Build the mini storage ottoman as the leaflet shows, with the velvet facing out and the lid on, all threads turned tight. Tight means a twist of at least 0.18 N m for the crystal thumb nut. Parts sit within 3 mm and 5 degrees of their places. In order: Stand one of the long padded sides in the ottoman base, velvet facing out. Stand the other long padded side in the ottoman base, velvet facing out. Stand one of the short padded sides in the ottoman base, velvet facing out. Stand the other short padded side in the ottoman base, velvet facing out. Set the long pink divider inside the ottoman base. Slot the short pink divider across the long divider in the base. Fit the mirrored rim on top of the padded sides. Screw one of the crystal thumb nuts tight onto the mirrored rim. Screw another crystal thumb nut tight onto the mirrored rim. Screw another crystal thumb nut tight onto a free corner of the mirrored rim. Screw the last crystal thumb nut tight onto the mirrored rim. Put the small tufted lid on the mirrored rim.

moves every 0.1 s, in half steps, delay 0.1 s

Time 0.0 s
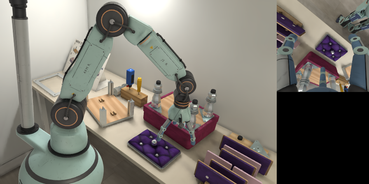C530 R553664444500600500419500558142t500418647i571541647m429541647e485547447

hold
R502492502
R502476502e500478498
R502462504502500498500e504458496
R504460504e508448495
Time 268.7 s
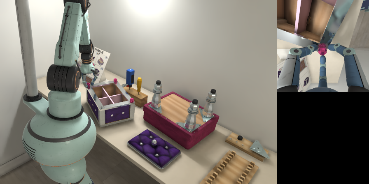C530 R433688587501600500406500466034t500475647i522512647m478513647e433552541

hold
Rt500506500i496498500m504498500
R502500500500504500500
R502500500500506500500t500506500i496498500m504498500
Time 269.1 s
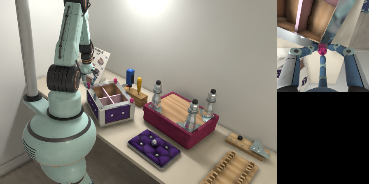C530 R433689587501600500406500466030t500478647i521511647m480512647e433552541

R502500500500506500500t500506500i495498500m504497500
R500500500500506500500t500501500i496498500m504497500
R500500500500506500500t500502499i498499500m502499500
R498500500500514500500t500507496i493496496m507496496
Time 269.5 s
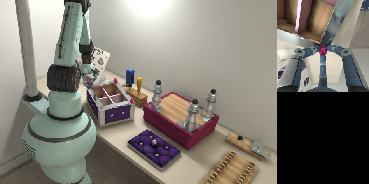C530 R433688587501600500404500470023t500481648i517510647m483510647e433552541

R500500500500548500500t500513494i487492492m513493492
R500500500502584500500t500516493i482490490m517490490
R500498500502600500500t500513494i486492492m513492493
R500498500500600500500t500514493i484491491m514491492
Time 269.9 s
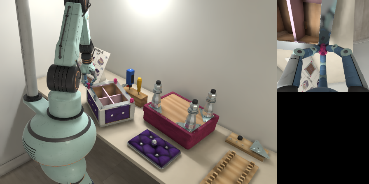C530 R433689587501600500401501515020t500482647i516509646m485509646e433552541

R498498500500600500500t500515493i483490490m515490491
R498498500502600500500
R500498500502604500500
R500498500500604500500
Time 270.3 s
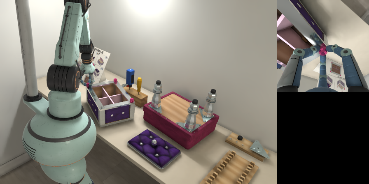C530 R433689587501600500440500580019t500483646i516509646m485509646e433552541

R498498500500602500500
R498498500502602500500
R500498500502602500500
R500498500502602500500
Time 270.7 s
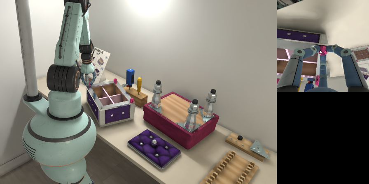C530 R433689587501600500513500599019t500483646i516509646m485509646e433552541

R500498502502602500500
R500498502500598500500
R500498500500572500500
R500498500502546500500
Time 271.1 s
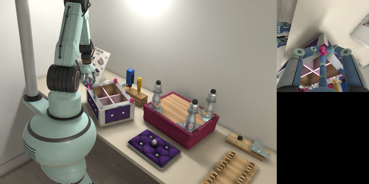C530 R433689587501600499576500565019t500483646i516509646m485509646e433552541

R500498500502532500500t500512494i487491492m512491493
R500498502500528500500
R500498502500530500500t500514493i485490491m513489492
R500498500500530500500t500515493i483490491m514489491
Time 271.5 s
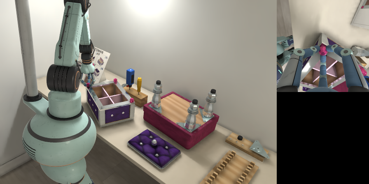C530 R433689587500600500590500544020t500482646i516508646m485510646e433552541

R500498500500528500500
R500498502500528500500i483491491m513488491
R500498502500530500500
R500498500502530500500
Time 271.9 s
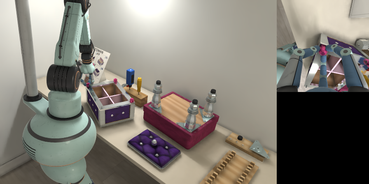C530 R433689587500600499597500523019t500482646i517507646m486511646e433552541

R500498500502530500500i483494491m513485491
R500498500500530500500
R500498500500530500500i482496491m511484491
R500498500500528500500
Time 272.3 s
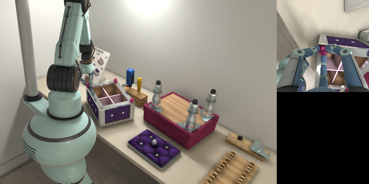C530 R433689587500600500600500500019t500482646i517506646m486511646e434552541

R500498500500522498500m511483491
R500498500500514498500
R500498500500510500500i482497491m510482491
R500498500500510500500
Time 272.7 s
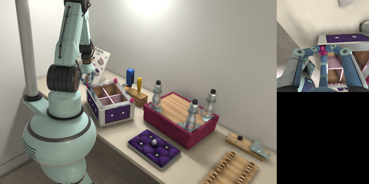C530 R433689587501600500599499486019t500483646i516506646m486511646e433552541

R500498500500512500500i481498491m510481490
R500498500500512500500
R500498500500510500500i481499491m510480490
R500500500500498500500
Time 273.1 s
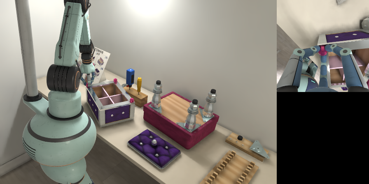C530 R433689587500600500598499478019t500483646i516506646m486511646e433552541

hold
hold
hold
hold
R500500498500508500500t501515493i482499492m510480490
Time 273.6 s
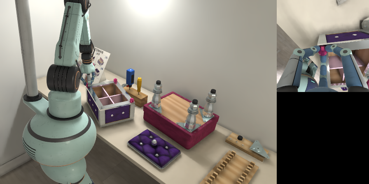C530 R433689587500600500598500481019t500482646i515507645m485511646e433552541

R500500500500516500500
R500500500500518500500
R500500500500518500500
R500500498500512500500
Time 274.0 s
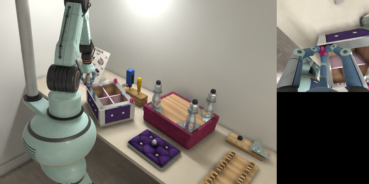C530 R433689587500600500596500471019t500482646i515507645m485511646e433552541

hold
R500500500500500500500
hold
Rt501515493i482500492
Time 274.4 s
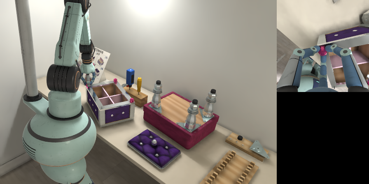C530 R433689587500600500595500469019t500482646i515507645m485511646e434552541

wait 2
Rt500511495i486500495m511487493
R500498500t500504498i495500498m503495498
R500496500t500499500i501500500m499500500
R500494500t500497500i503501500m497501500
R502476498500500500500t500495500i504502500m495501500
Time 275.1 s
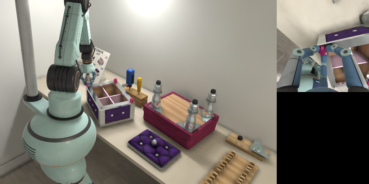C530 R433688587500600500595500469023t500480647i517509646m484513646e434552541

R510460497500496500500t500489500i509506500m490503500
R529454492500490500500t500492500i507505501m492502501
R547456488500482500500
R565466486500474500500
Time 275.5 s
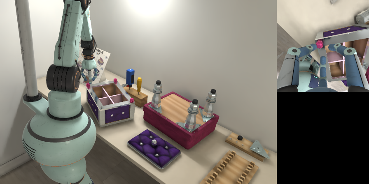C530 R439679586500600500597500476041t500471647i524514646m475515647e436546533

R578480483498470500500i501501500
R590484480498464500500
R598484478500462500500
R602482481500460498500
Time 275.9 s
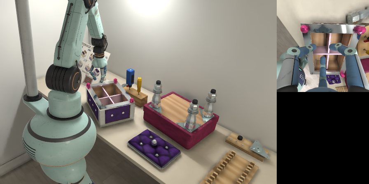C530 R458674581499600500600501503042t500471647i525514647m475515647e445544528

R600482485500460498500
R602482487498458498500
R604484487498458498500
R601486489500460500500
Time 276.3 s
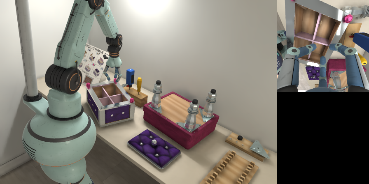C530 R481671578500600500594500533042t500471647i525515647m475515647e453544525

R603486493500460500500
R603490497500458498500
R604492501500458498500
R602496505498458498500
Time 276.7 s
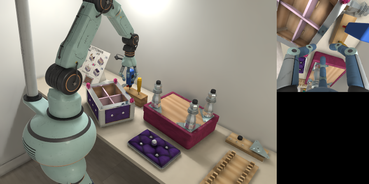C530 R504668577499600500580500561042t500471647i525515647m475515647e463548525

R602500507498458498500
R601506515500460500500
R600512523500460500500
R598520533500460498500
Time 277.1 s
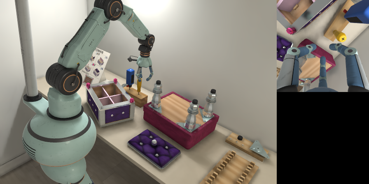C530 R526669579499600499557501582042t500471647i525515647m475515647e475558529

R593528540500462498500
R584534545500466498500
R574536547502470498500
R561544539502474498500
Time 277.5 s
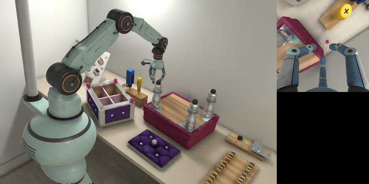C530 R545676589499600499533501594042t500471647i525515647m475515647e487576536

R546556530502480498500
R527568518500488498500
R513580509
R504590504
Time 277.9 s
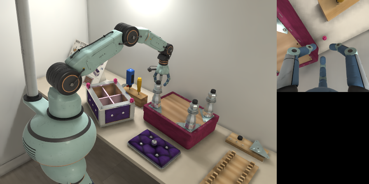C530 R552691593499600499523501597042t500471647i525515647m475515647e493592541

R500588502
R500572500
R500550500502498500500
R500524500
